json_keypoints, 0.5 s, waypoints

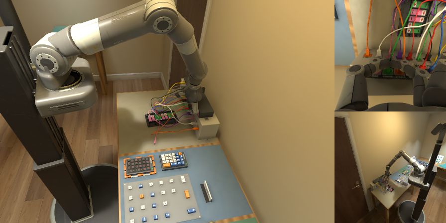R 655 -9 950, 7 6 -100, 12 99 7, 0, tips 0 -13 159, 30 126 156, 0 8 160, -30 123 159. Base. Camera 150 -727 1716, 33 66 -68, 92 -39 7
{"arm": {"points": [645.9, -16.8, 1069.4, 653.7, -19.2, 949.3, 656.1, 0.6, 950.7], "thumb": [0.0, -12.6, 159.0], "index": [30.3, 126.0, 155.8], "middle": [0.0, 8.4, 160.3], "ring": [-30.3, 122.9, 158.5]}, "base": [0.0, 0.0, 0.000]}

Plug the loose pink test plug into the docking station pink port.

{"arm": {"points": [639.7, -16.2, 1085.2, 647.3, -23.6, 964.8, 650.7, 6.1, 966.9], "thumb": [0.0, -18.5, 157.5], "index": [30.3, 125.1, 156.7], "middle": [0.0, 15.3, 160.3], "ring": [-30.3, 124.5, 156.9]}, "base": [0.6, 0.0, -0.001]}
